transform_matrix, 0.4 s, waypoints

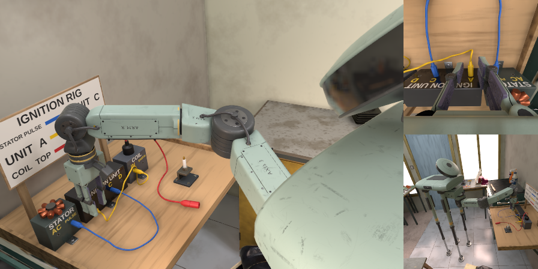R 798 160 70, 3 1 -100, -36 93 0, 31. Camera 64 336 648, 70 -52 -49, -62 -78 -6
matrix: -0.931 -0.364 0.027 0.798 -0.364 0.932 0.007 0.160 -0.028 -0.004 -1.000 0.070; gripper: 0.031

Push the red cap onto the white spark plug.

matrix: -0.961 -0.051 0.272 0.758 -0.027 0.996 0.089 0.160 -0.275 0.078 -0.958 0.087; gripper: 0.038
